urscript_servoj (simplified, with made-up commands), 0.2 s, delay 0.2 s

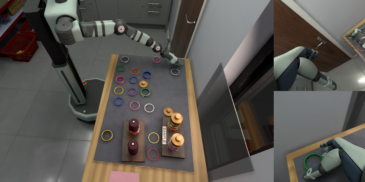R joints 90 -11 -18 43 19 -2 97, 771 -247 46, 70 24 -68, 33 -94 1, 58, tips 12 -8 103, 12 87 104, 5 36 62, -8 34 55. L joints 154 2 64 78 72 -31 -16, 499 10 432, 0 0 -100, -100 0 0, 81, tips 13 10 103, 18 -89 104, 3 -89 105, -11 -90 102. Torso joints 761. Base. Camera 312 -1023 893, 11 55 -83, 98 -18 1
right: servoj([1.5759, -0.1851, -0.3161, 0.7525, 0.3235, -0.0276, 1.6913])
right: rq_move(72)
right: set_thumb([0.012, -0.008, 0.103])
right: set_index([0.012, 0.087, 0.104])
right: set_middle([0.005, 0.036, 0.062])
right: set_ring([-0.008, 0.034, 0.055])
left: servoj([2.6834, 0.0396, 1.1213, 1.3552, 1.2533, -0.5431, -0.2742])
left: rq_move(0)
left: set_thumb([0.013, 0.010, 0.103])
left: set_index([0.018, -0.089, 0.104])
left: set_middle([0.003, -0.089, 0.105])
left: set_ring([-0.011, -0.090, 0.102])
set_torso([0.761])
set_base([0.000, 0.000, 0.0000])

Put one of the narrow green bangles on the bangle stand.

right: servoj([1.4544, -0.1613, -0.3270, 0.5959, 0.3422, -0.0621, 1.6812])
right: rq_move(120)
right: set_thumb([0.012, 0.004, 0.105])
right: set_index([0.012, 0.079, 0.105])
right: set_middle([0.005, 0.036, 0.061])
set_base([0.000, 0.000, -0.0004])
